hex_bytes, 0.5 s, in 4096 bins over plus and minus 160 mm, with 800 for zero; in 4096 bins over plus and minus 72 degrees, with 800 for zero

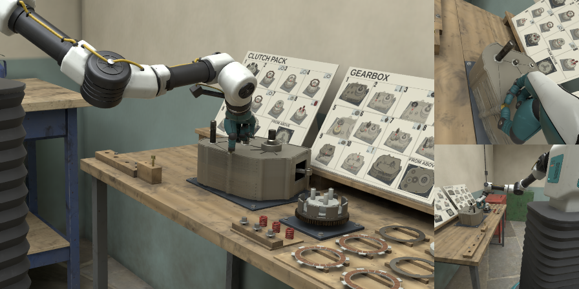R 52 413 1657, 0 100 0, 10 0 100, 0, tips 18 35 106, 20 55 108, 6 45 63, -10 43 56, -22 42 51. Base. Camera 534, 1 23 97, 100 -3 0

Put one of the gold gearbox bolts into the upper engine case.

8147E88007E683BBDAFF48008008008008008008008007F1800800800800800800800800800
